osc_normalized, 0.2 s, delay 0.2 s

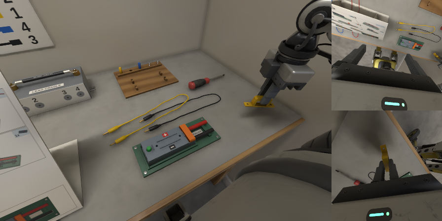R 231 -445 95, 1 0 -100, -84 54 -1, 13. L 334 70 394, 0 0 -100, 0 -100 0, 110. Base. Head -30 47. Camera 108 -40 373, 59 -34 -73, -50 -86 0

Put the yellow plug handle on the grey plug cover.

[0.166, 0.299, 0.008, 0.007, 0.004, 0.146, 1.00, 0.000, 0.000, 0.000, 0.000, 0.000, 0.000, -1.00, 0.000, 0.000, 0.000, 0.000, 0.000]
